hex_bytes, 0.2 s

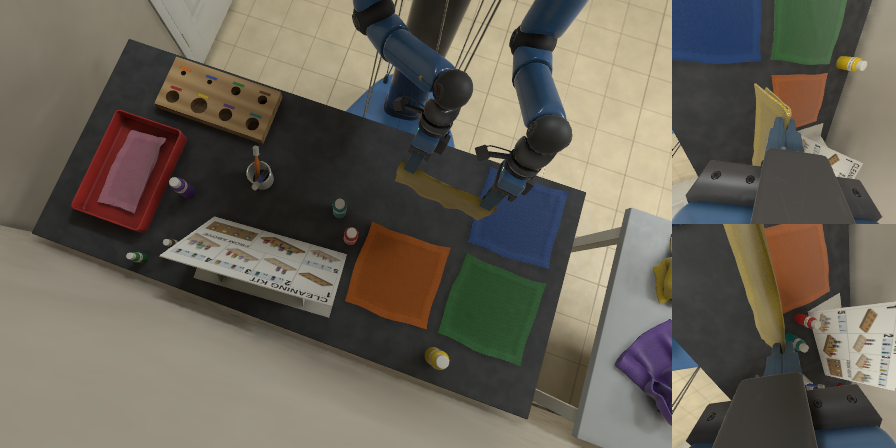R 181 915 307, -20 90 -39, -41 -44 -80, 5. L 359 915 214, -21 90 -39, -42 -44 -80, 5. Base. Camera 1188, 0 98 18, 100 0 0

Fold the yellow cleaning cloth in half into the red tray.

87894B7697A37AE881FFF8749AF79B7A27CA885FFF800800800
